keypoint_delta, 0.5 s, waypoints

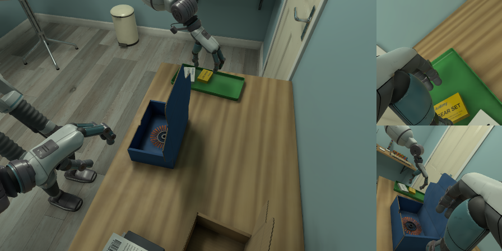R -238 511 326, 33 86 39, 56 -51 66, 59, tips 21 18 153, 30 98 154, 6 98 155. L 84 651 868, 1 100 0, -90 1 43, 72, tips 21 -12 153, 30 -104 155, 6 -104 154. Base. Camera 1529, 0 78 63, 100 0 0

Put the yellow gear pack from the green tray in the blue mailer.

R500500500497502497502498503t500500500m500500500 L507540498497500502504499497t500500500i500500500m500499500 B500500500
